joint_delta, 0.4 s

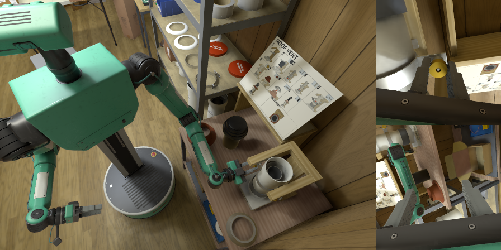R joints -35 3 26 134 80 -88 16, 287 -219 922, 38 81 -44, -22 -38 -90, 68. L joints 14 22 -26 85 -64 -92 -109, 599 455 912, 34 94 -1, -88 32 34, 24. Torso joints 735. Base. Camera 665 -17 1813, -43 35 -83, 65 76 -1

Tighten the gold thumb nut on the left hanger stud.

R499500500500500500499500 L501503495500501496466487 B500500500
